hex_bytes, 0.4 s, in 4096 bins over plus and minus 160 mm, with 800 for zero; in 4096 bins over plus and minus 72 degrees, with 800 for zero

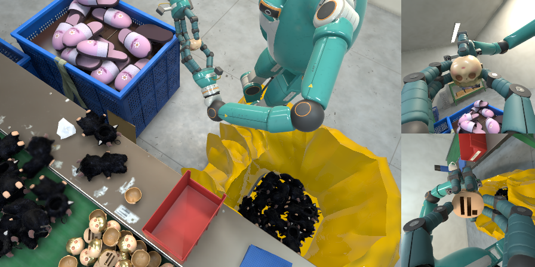R 17 777 789, 38 45 -81, -37 87 32, 46, tips 0 -33 145, 12 31 146, -12 30 146. L 25 787 775, -37 -47 80, 75 37 55, 44, tips 0 29 145, 12 -33 146, -12 -31 146. Camera 1824, 5 87 48, 100 -6 0

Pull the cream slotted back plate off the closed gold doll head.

80080A8048008008008BB80061F89C80098B85F80097B8617F4802806800800800C54800800800800800800800800800
